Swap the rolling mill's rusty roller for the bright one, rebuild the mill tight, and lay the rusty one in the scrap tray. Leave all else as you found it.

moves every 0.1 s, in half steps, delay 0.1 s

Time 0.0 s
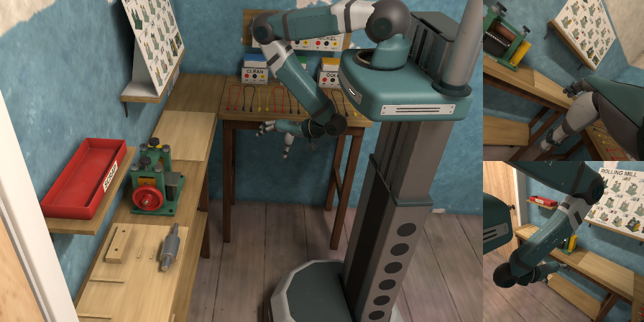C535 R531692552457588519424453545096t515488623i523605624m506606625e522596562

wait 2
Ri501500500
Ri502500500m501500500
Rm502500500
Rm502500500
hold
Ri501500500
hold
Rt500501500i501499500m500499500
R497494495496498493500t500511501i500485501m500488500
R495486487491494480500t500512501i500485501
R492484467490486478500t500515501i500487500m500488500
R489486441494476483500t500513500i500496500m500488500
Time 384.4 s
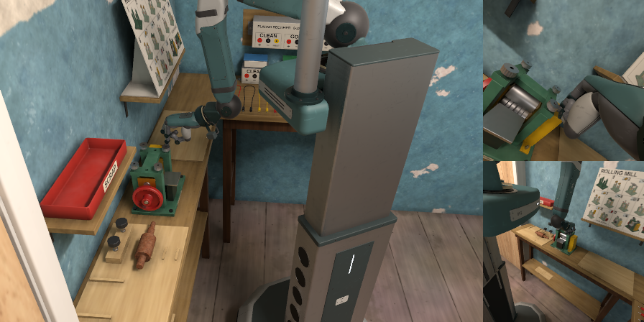C535 R449677526461592506409461514000t521544580i517550625m506543575e486552524

R497500453500488500500i499500500
R465500465500492500500i500501500
R456500488i500502501
R463500509500502500500i500502501
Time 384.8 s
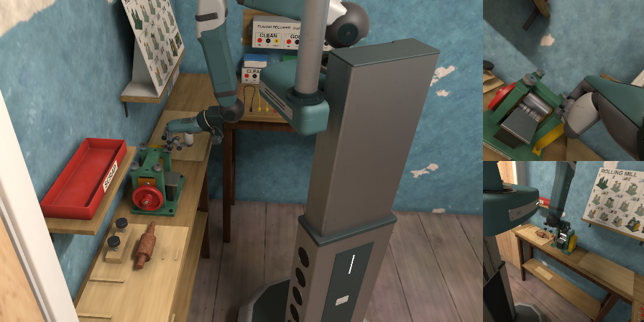C535 R449677517461592503408461507000t521544580i518546624m506543575e486552518

R479498522500506500500
R493498529500506500500
R503500528500506500500
R511500526500506500500
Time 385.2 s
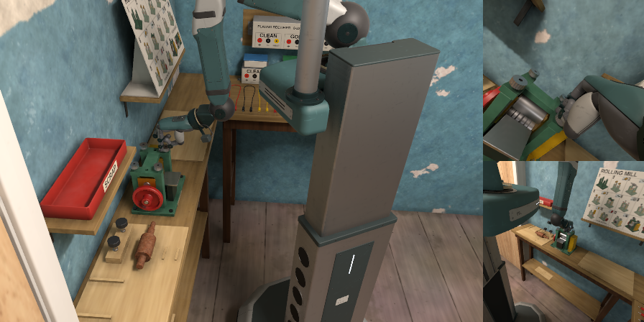C535 R443677521461592504409461510000t521544580i518549625m506543575e486551520

R518500522500506500500i500497499
R527500516
R535502510500504500500i500494498
R544502503
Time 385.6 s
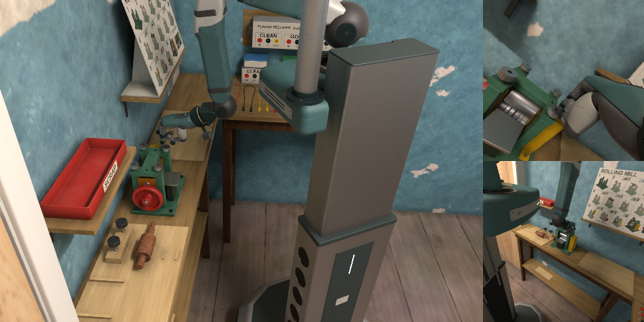C535 R445677526461592506409460513000t521544580i516553626m506543575e486551524

R539500499i501492498
R520500497
Ri500501500
Ri500502501
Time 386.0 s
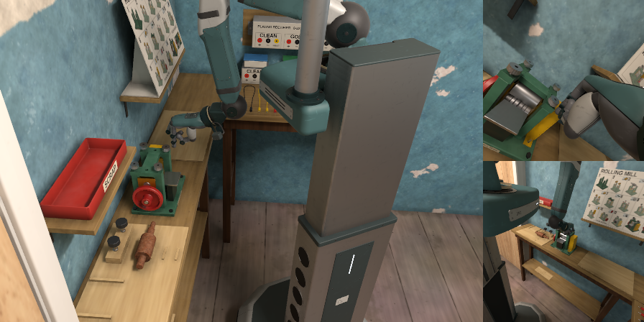C535 R452677526461592506409460514000t521544580i518545624m506543575e486552525

hold
R502500485500496500500
R503500456500490500500
R489500449500488500500
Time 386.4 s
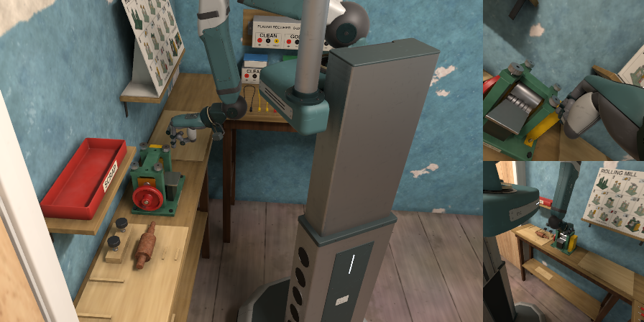C535 R452677525461592506409460513000t521544580i518547624m506543575e486552524

R466500461500490500500
R455498486i500501500
R461498510500502500500
R477498524500506500500
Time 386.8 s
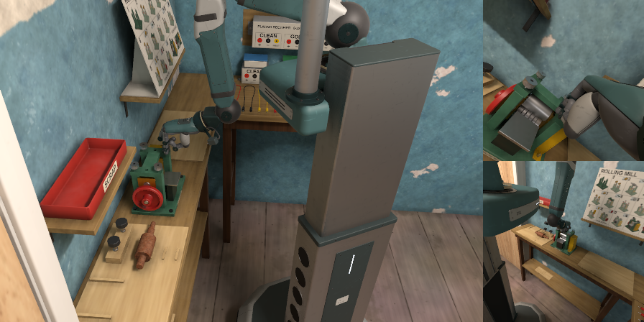C535 R446677517461592503408461507000t521544580i518547624m506543575e486552518

R493500529500506500500i500499500
R502500526500506500500i499503501
R509500527500506500500i499501500
R516500525500506500500i500496499
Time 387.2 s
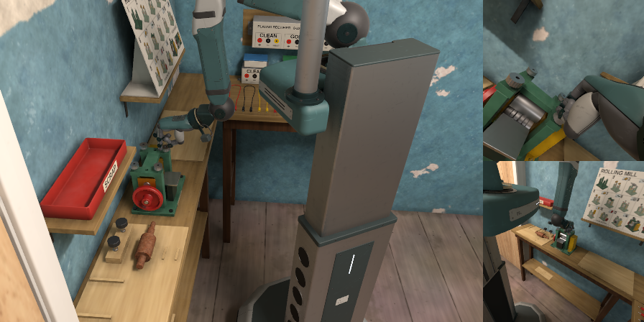C535 R443677522461592505409461511000t521544580i517552626m506543575e486551521

R525500518500504498500i500495498
R535500508i501494498
R542500496500500500500i501492497
R538502478500496500500i502489496
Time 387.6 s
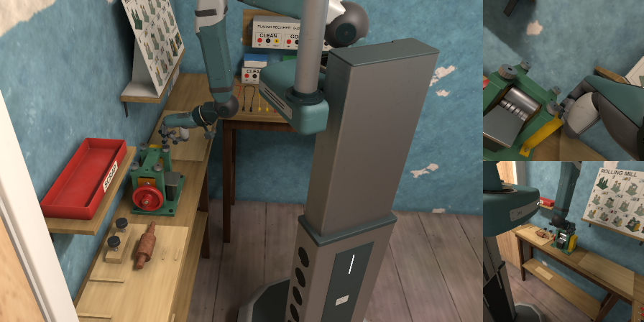C535 R447677526461592506409461514000t521544580i516554626m506543575e486551524

R526502454500490500500i502486496
R499500445500488500500i501492498
R467498440500486500500
R450500455i501494498
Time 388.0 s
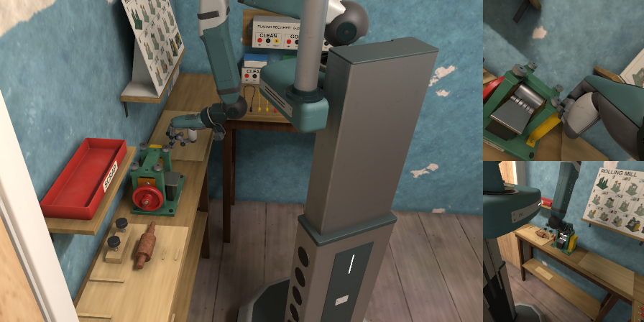C535 R452677523461592504409461511000t521544580i517549625m506543575e486552521

R459500500500500500500i500501500
R480498534498506500500i500502501
R497498536500506500500i500502501
R504500526502506500500
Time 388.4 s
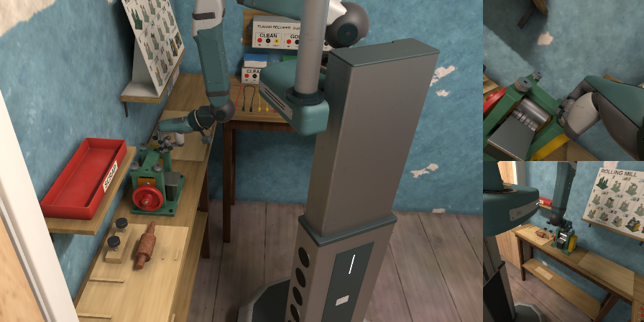C535 R443677520461592503408461509000t521544580i518545624m506543575e486551519

R511500526500506500500i500499500
R519500528500506500500
R528500520500504500500
R535500508i500494498
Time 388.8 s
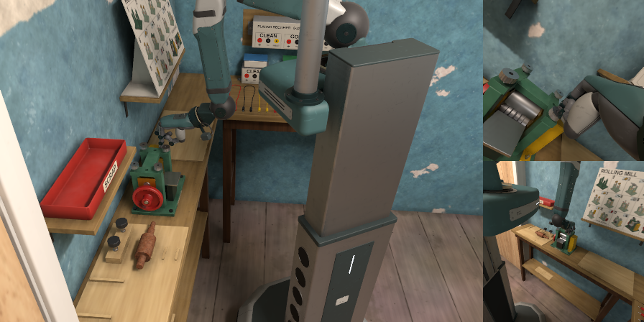C535 R444677525461592506409461513000t521544580i517553626m506543575e486551523

R541500498500502500500i500494498
R536500497i501494498
R518500500
Ri500501500
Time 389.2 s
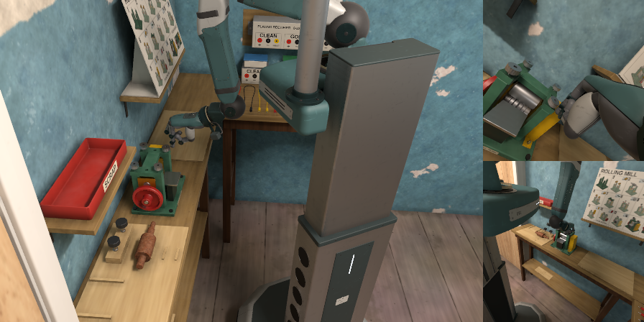C535 R451677526461592506409460514000t521544580i518545624m506543575e486552525

hold
hold
R498480500
R490464500502498501500i499504501
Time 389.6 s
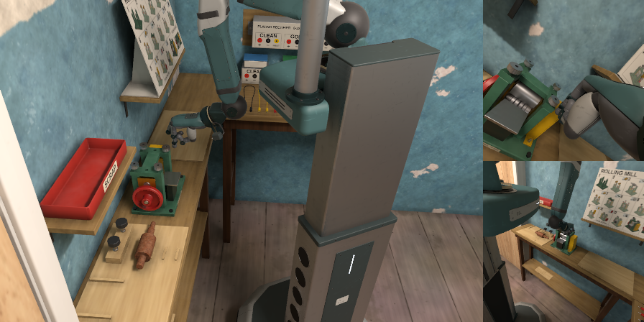C535 R452677526461592506409461514000t521544580i518545623m506543575e486552525

R478466501505496503500
R465478500508496506500i500502501
R446494499508494508500
R436508499511492510500
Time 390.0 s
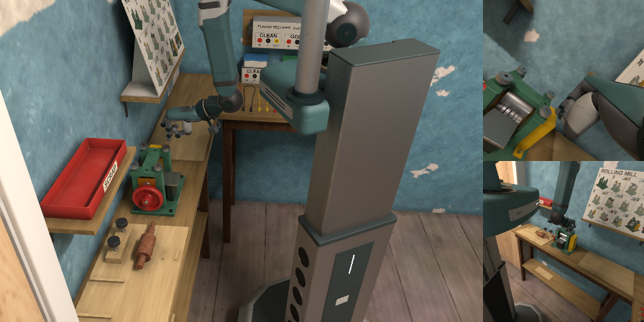C535 R447670526459591509410458511000t521544580i518546624m506543575e488546524

R447518501510494508500i499502501
R464524503506496507500
R482522502503498503500
R494516501
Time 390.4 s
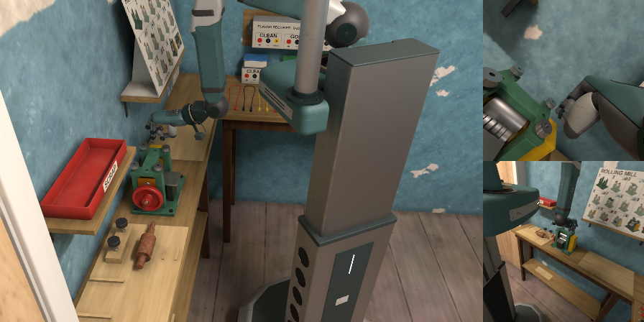C535 R435674527453587513412452504000t521544580i517547624m506543575e486552523

R500508500
hold
hold
R503500472500494500500
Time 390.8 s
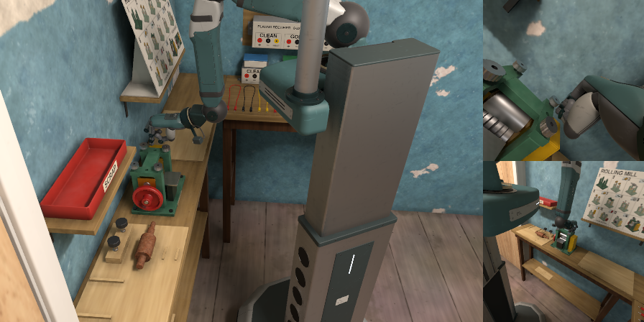C535 R435676527453587513412452503000t521544580i517547624m506543575e485555523

R501500446500488500500
R480500451500490500500
R458500473500494500500
R459500500500500500500
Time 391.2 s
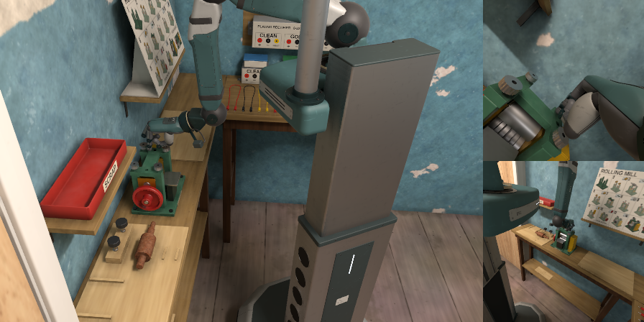C535 R433676519452587510412452498000t521544580i517547624m506543575e485555518

R469500518500504500500
R486500526500506500500
R498500527500506500500
R507500527500506500500
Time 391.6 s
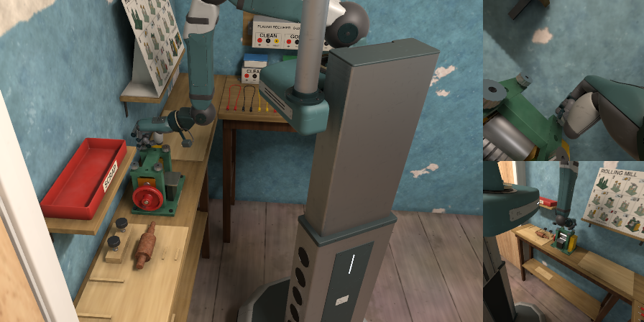C535 R426676521452587511412452499000t521544580i517548625m506543575e485556519

R515500527500506500500
R524500523i501496499
R530500513500504500500
R537500501i501494498
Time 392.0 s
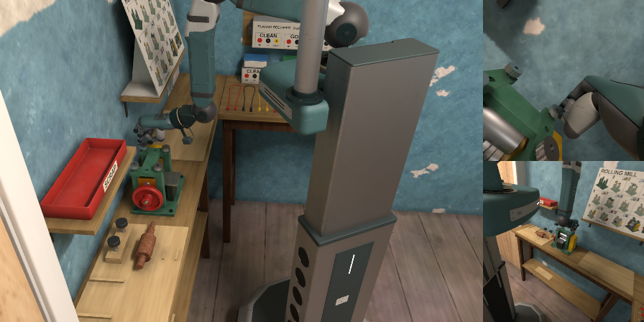C535 R427676527452587512413452503000t521544580i516553626m506543575e485555522

R540500488500498500500
R533502465500494500500i502490497
R514500449500490500500i501495498
R483500455502490500500
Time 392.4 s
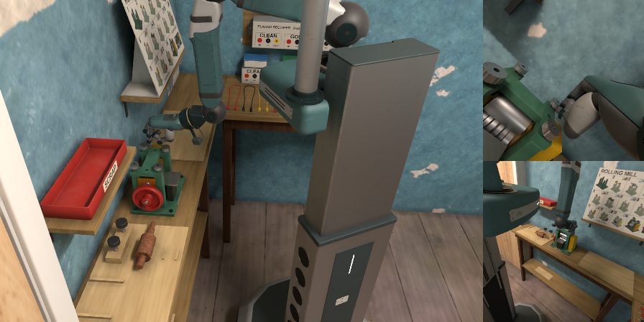C535 R434676524452587512413452502000t521544580i517548624m506543575e485555521

R457500476500494500500i500501501
R457500500i500500501
R469500518500504500500
R488500526i499501500
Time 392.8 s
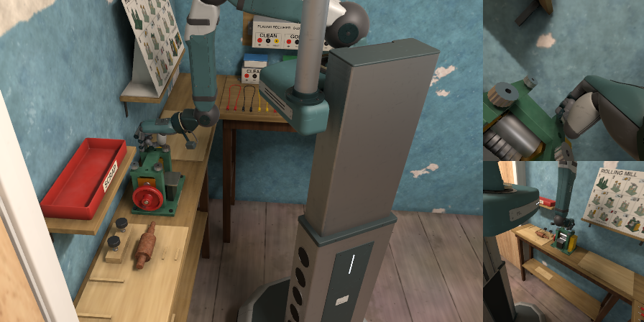C535 R428676519452587510413452498000t521544580i518547624m506543575e484556518

R500498527500506500500
R507500529500506498500i499502501
R515500529500506498500
R524500523500504500500
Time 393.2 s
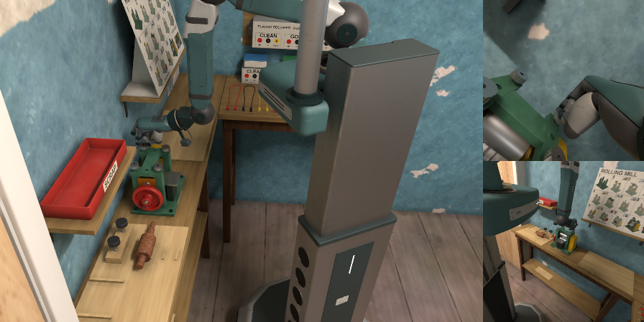C535 R425676523452587512412452501000t521544580i517551625m506543575e485556521

R530500513500504500500i500497499
R535502500500502500500i501493498
R538502488500498500500i501491497
R533502467500494500500i502488497
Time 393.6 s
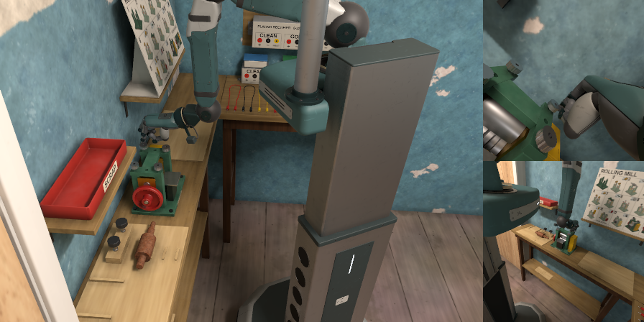C535 R431676527452587513413452504000t521544580i516557627m506543575e485555523

R516500447500488500500i502489497
R481502447502490500500
R458502471500494500500i500501500
R459500502
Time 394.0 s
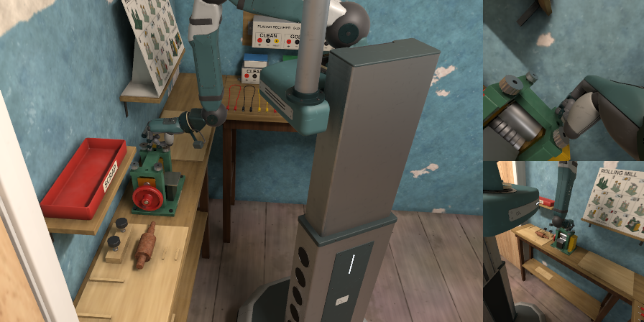C535 R433676519452587510412452498000t521544580i518545624m506543575e485556518

R470498520500504500500i500501501
R486498526500506500500i500502501
R498498527500506500500
R507500527500506500500i499502500
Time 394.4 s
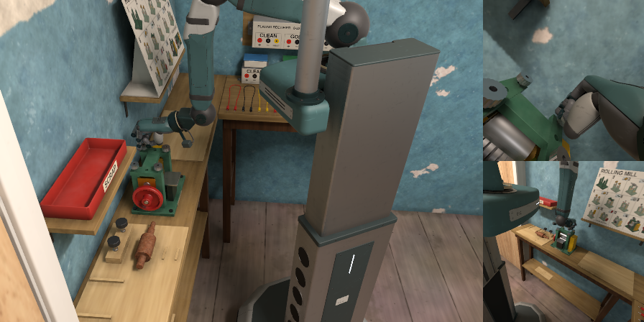C535 R426676521452587510412452499000t521544580i518547624m506543575e484556519

R513500528
R522500521500504500500i500496499
R530500513500504498500i500496499
R539502501i501494498
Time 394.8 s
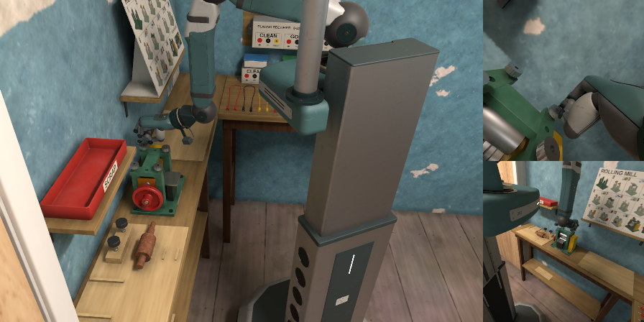C535 R427676527452587512413451503000t521544580i516553626m506543575e485556522

R543502489500498500500
R533502467500494500500i501492498
R514500447500490500500i501495498
R482500453502490500500
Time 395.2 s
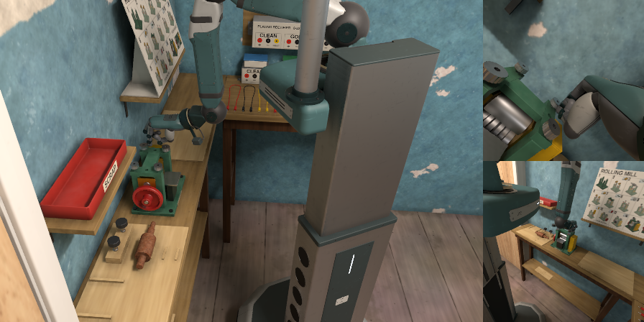C535 R434676524452587512412452502000t521544580i517548624m506543575e485555521

R459500475500494500500i500500501
R457500502500500500500
R469500518500504500500
R485498524500506500500
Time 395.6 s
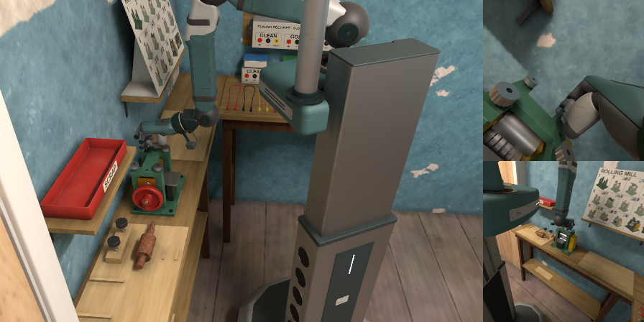C535 R428676519452587510412452498000t521544580i517548625m506543575e484556518

R498498527500506500500
R507500527500506500500
R515500527
R524500523500504500500
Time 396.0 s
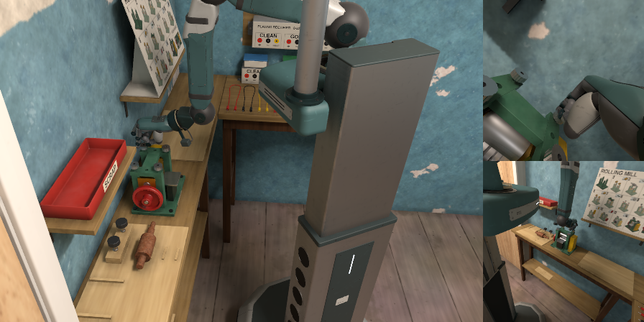C535 R426676524452587511412452501000t521544580i517551626m506543575e485556521

R531500515500504500500
R538502505i501494498
R543502500i501493498
R530502497i501493498
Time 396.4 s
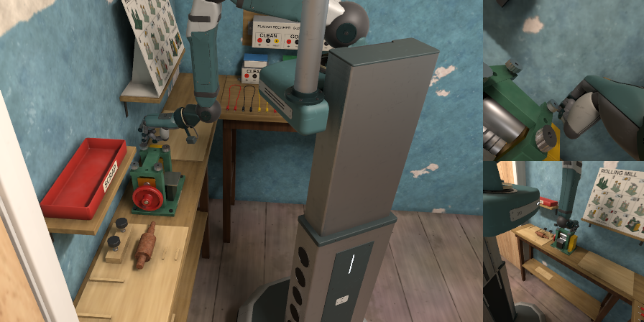C535 R431676528452587513413452504000t521544580i517551626m506543575e485556523

R510500500i499500500
Ri500502501
hold
R501500496
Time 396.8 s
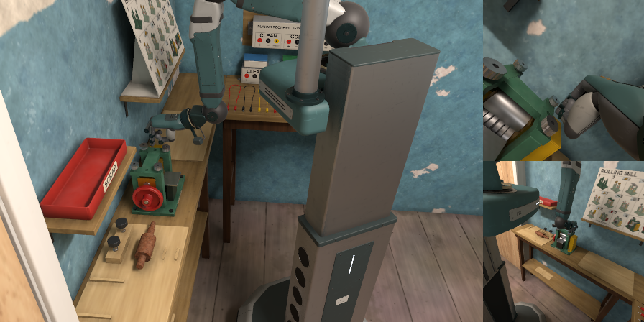C535 R435676527453587513412452504000t521544580i517546624m506543575e485556523

R503500470500494500500
R502500448500488500500
R480500453500490500500
R458500471500494500500
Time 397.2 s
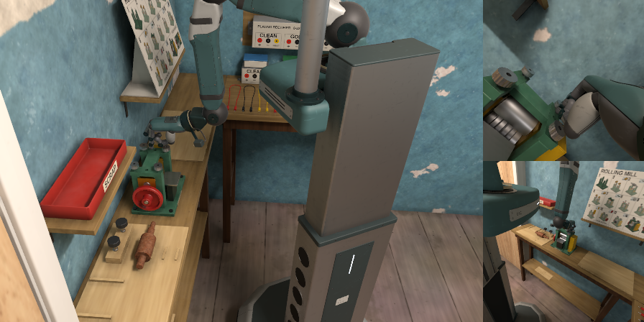C535 R435676521452587511412452500000t521544580i518547624m506543575e485556520

R456500498
R469498518500504500500
R486498526500506500500
R498498527500506500500
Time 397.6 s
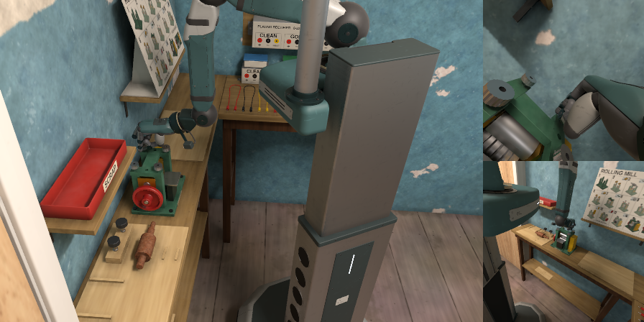C535 R427677520452587510412452498000t521544580i518547624m506543575e484556518

R507500527500506500500i499500500
R513500528500506500500
R522500523
R530500513500504500500
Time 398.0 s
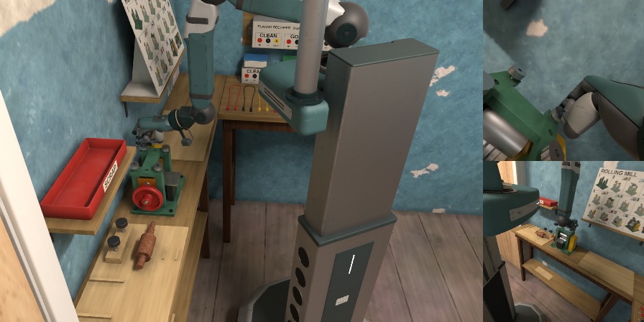C535 R426677525452587512412452502000t521544580i516553626m506543575e485556521

R537500501
R540500488500498500500
R533502465500494500500i501490497
R514500449500490500500i501493498
